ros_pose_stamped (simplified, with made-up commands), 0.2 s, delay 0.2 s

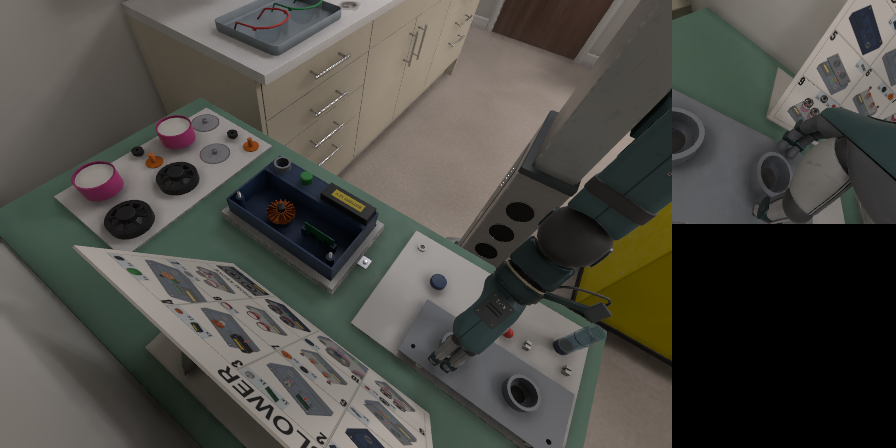R -112 -548 44, 0 0 -100, -33 -95 0, 61, tips 15 9 124, 24 85 126, 7 85 126. Base. Camera -219 -793 563, -29 50 -81, 81 58 6
pose: {position: {x: -0.1116, y: -0.5476, z: 0.0438}, orientation: {x: -0.986, y: 0.165, z: -0.001, w: 0.001}}
gripper: {position: 0.0607}
thumb: {thumb_x: 0.0154, thumb_y: 0.0090, thumb_z: 0.1242}
index: {index_x: 0.0237, index_y: 0.0846, index_z: 0.1255}
middle: {middle_x: 0.0066, middle_y: 0.0848, middle_z: 0.1255}
base: {forward: 0.0000, left: 0.0000, turn_left: 0.000}

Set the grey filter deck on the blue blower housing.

pose: {position: {x: -0.1113, y: -0.5477, z: 0.0375}, orientation: {x: -0.986, y: 0.165, z: -0.001, w: 0.000}}
gripper: {position: 0.0605}
thumb: {thumb_x: 0.0155, thumb_y: 0.0091, thumb_z: 0.1242}
index: {index_x: 0.0234, index_y: 0.0850, index_z: 0.1255}
middle: {middle_x: 0.0066, middle_y: 0.0850, middle_z: 0.1256}
base: {forward: 0.0002, left: 0.0000, turn_left: -0.001}
